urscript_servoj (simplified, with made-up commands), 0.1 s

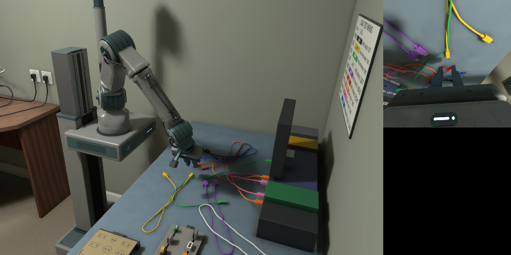R joints 51 41 30 110 12 46 -122, 494 -111 69, 3 51 -86, -100 5 0, 21. Torso joints 521. Base. Camera 838 -1073 710, -31 85 -43, 93 36 3
servoj([0.8907, 0.7148, 0.5270, 1.9124, 0.2174, 0.8101, -2.1288])
rq_move(207)
set_torso([0.521])
set_base([0.000, 0.000, 0.0000])

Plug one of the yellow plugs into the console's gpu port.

servoj([0.8970, 0.7267, 0.5236, 1.9135, 0.2093, 0.8055, -2.1435])
set_base([0.000, 0.000, 0.0001])
